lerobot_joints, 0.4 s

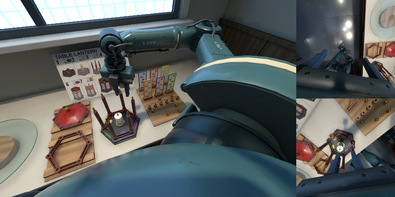R joints 88 62 -86 119 -90 93 114, 394 -255 1021, 0 0 -100, -84 -54 0, 34. L joints 144 77 -109 122 -61 112 -87, 300 332 1200, -1 0 -100, 70 -71 -1, 110. Torso joints 446. Base. Head -49 48. Camera 81 -60 1372, 44 -51 -74, -76 -66 0
{"right_j1.pos": 87.6, "right_j2.pos": 62.3, "right_j3.pos": -85.6, "right_j4.pos": 119.0, "right_j5.pos": -90.0, "right_j6.pos": 92.6, "right_j7.pos": 114.3, "right_grip.pos": 31, "left_j1.pos": 144.2, "left_j2.pos": 77.2, "left_j3.pos": -109.4, "left_j4.pos": 122.2, "left_j5.pos": -60.8, "left_j6.pos": 112.0, "left_j7.pos": -86.7, "left_grip.pos": 100, "t1.pos": 445.8, "forward.pos": 0.0, "left.pos": 0.0, "turn_left.pos": 0.0, "pan.pos": -49.1, "tilt.pos": 47.7}

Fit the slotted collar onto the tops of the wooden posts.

{"right_j1.pos": 90.1, "right_j2.pos": 43.3, "right_j3.pos": -86.4, "right_j4.pos": 108.3, "right_j5.pos": -89.0, "right_j6.pos": 93.5, "right_j7.pos": 105.5, "right_grip.pos": 31, "left_j1.pos": 145.7, "left_j2.pos": 77.3, "left_j3.pos": -111.0, "left_j4.pos": 122.4, "left_j5.pos": -60.8, "left_j6.pos": 111.6, "left_j7.pos": -86.9, "left_grip.pos": 100, "t1.pos": 445.9, "forward.pos": -0.1, "left.pos": 0.1, "turn_left.pos": 0.0, "pan.pos": -49.0, "tilt.pos": 47.7}
